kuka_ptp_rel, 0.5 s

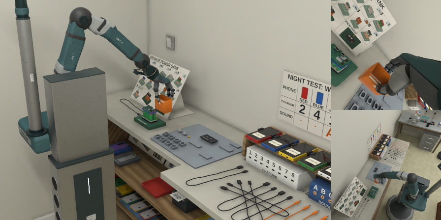R joints 99 11 123 8 -14, -10 -494 194, -15 -1 -99, 4 -100 0, 43, tips 15 17 124, 21 75 125, 4 75 126. Torso joints 665. Base. Camera -1710 621 960, 77 -51 -38, -55 -83 0

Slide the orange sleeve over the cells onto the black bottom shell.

PTP_REL {A1 0.00, A2 0.05, A3 -0.04, A4 0.01, A5 0.03}
GRIP(28.2)
SET_base({forward 120.8, left 0.1, turn_left 0.10})
